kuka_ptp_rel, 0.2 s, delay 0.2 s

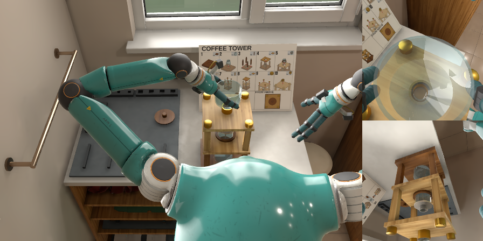R joints 61 87 -21 131 -61 76 79, 328 -171 1133, 14 53 -84, -97 24 0, 126, tips 0 -75 146, 12 74 147, -12 74 147. L joints 106 82 -70 129 -72 50 -75, 390 71 1165, 31 -61 -73, -87 -49 3, 97, tips 0 58 146, 12 -56 147, -12 -57 147. Torso joints 484. Base. Camera -471 95 1971, 67 10 -74, 11 -99 -4

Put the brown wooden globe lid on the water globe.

L: PTP_REL {A1 0.46, A2 2.84, A3 1.99, A4 -0.11, A5 4.15, A6 2.02, A7 -2.71}
L: GRIP(98.0)
